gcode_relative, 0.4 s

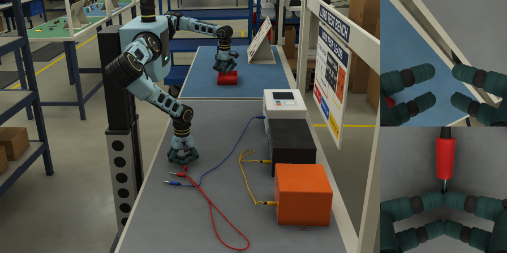R 218 -335 -5, -2 5 -100, -95 -31 0, 0, tips 19 -6 107, 19 7 108, -19 5 107, -19 -6 107. L 355 403 141, 0 0 -100, -63 -77 0, 16, tips 19 16 109, 19 -16 109, -19 -16 109, -19 16 109. Base. Camera 431 -1755 776, -12 91 -40, 99 11 -4

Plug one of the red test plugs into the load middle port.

T1 G91 G1 X29.8 Y21.5 Z-0.2 A0.3 B0.0 C-19.2 S0.0
